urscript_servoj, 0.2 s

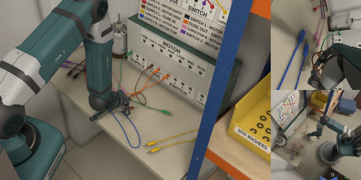R joints 17 63 122 -55 -50, 515 -160 827, 20 -55 -81, 94 35 0, 1, tips 18 35 106, 19 58 107, 7 44 65. Torso joints 759. Base. Camera -258 -393 1717, 69 19 -70, 27 -96 1
servoj([0.3035, 1.1061, 2.1241, -0.9543, -0.8799])
rq_move(252)
set_thumb([0.018, 0.035, 0.106])
set_index([0.019, 0.058, 0.107])
set_middle([0.007, 0.044, 0.065])
set_torso([0.759])
set_base([0.000, 0.000, 0.0000])

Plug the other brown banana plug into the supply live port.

rq_move(255)
set_thumb([0.018, 0.040, 0.104])
set_index([0.019, 0.054, 0.106])
set_middle([0.007, 0.044, 0.064])
set_base([0.000, 0.000, -0.0002])
